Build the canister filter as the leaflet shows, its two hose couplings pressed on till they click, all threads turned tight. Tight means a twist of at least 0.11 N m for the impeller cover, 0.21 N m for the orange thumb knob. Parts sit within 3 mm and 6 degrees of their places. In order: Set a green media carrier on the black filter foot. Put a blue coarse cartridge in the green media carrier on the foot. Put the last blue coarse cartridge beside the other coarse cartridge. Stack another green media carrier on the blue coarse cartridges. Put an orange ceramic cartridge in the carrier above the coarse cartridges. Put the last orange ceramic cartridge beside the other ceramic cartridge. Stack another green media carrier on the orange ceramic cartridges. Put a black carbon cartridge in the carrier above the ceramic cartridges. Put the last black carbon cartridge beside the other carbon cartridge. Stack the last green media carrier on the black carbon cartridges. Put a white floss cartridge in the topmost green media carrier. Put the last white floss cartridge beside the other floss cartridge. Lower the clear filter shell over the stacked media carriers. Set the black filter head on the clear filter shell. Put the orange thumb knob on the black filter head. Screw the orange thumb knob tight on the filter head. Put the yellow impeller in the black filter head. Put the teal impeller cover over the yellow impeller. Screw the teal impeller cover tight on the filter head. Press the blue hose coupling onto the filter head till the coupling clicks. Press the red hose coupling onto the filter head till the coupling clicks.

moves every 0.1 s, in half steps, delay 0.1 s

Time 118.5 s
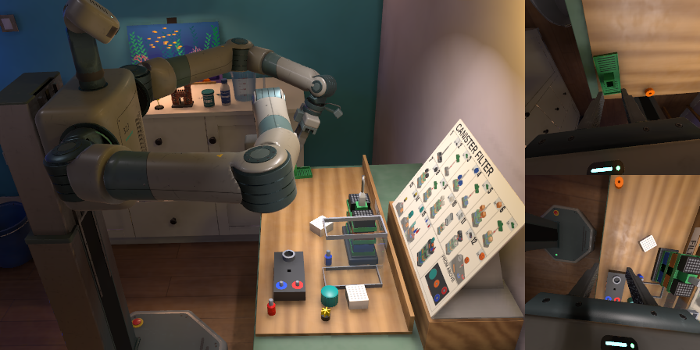C531 R496680521501600503600499497063e493611434 L514707619460591497506499400042e473630670

R458516494
hold
L498498498
R496500498
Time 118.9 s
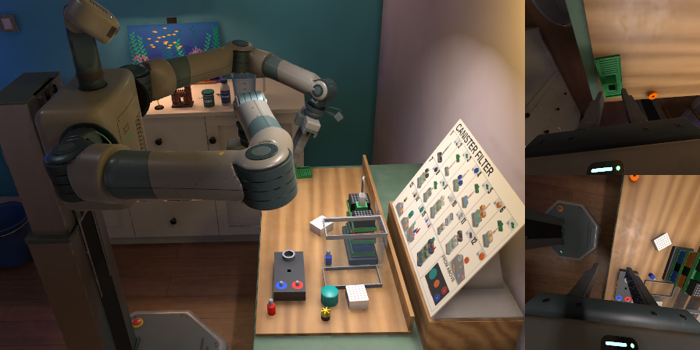C531 R487683520500600500600500497063e494612436 L515709620459591498506500400042e473631669

hold
hold
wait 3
R498498496 L498496496
hold
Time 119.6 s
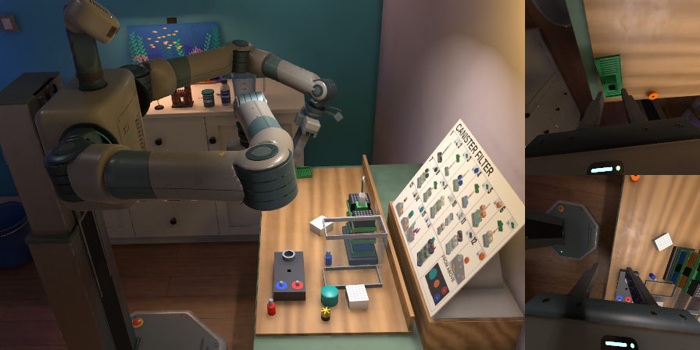C531 R487683520500600500600500497063e494612436 L515709620459591498506500400042e473631669

hold
hold
hold
L498508498
L498522498
